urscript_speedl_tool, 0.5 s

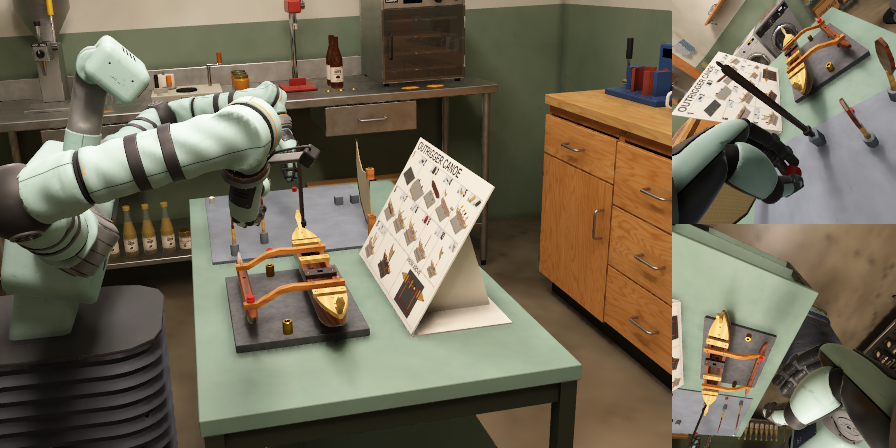R -123 307 1037, 13 20 97, -41 90 -13, 20, tips 13 23 105, 20 55 105, 5 56 105. L -137 474 1774, 0 100 2, -57 -1 82, 8, tips 13 -27 104, 20 -47 105, 5 -48 105. Base. Camera 626, -1 32 95, 100 5 0

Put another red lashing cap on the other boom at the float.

speedl(in_tool([0.000, 0.000, 0.000, 0.00, 0.00, 0.00]), a=5) # right
rq_move(191) # right
set_thumb([0.000, 0.000, 0.000]) # right
set_index([0.000, 0.000, 0.000]) # right
set_middle([0.000, 0.000, 0.000]) # right
speedl(in_tool([0.192, -0.097, -0.047, -0.03, -0.01, 0.21]), a=5) # left
rq_move(255) # left
set_thumb([0.000, 0.000, 0.000]) # left
set_index([0.000, 0.000, 0.000]) # left
set_middle([0.000, 0.000, 0.000]) # left
set_base([0.000, 0.000, 0.000])
